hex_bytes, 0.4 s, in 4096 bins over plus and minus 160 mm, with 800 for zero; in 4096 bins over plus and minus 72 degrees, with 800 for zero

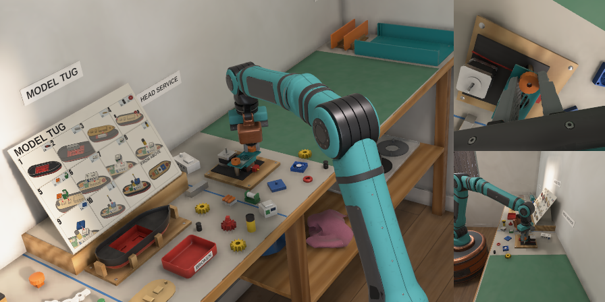R -46 985 1757, 0 100 0, 100 0 3, 25. Camera 1051, -6 49 87, 99 12 0

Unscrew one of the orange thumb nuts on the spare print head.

8047FC7FE80080086AAFA
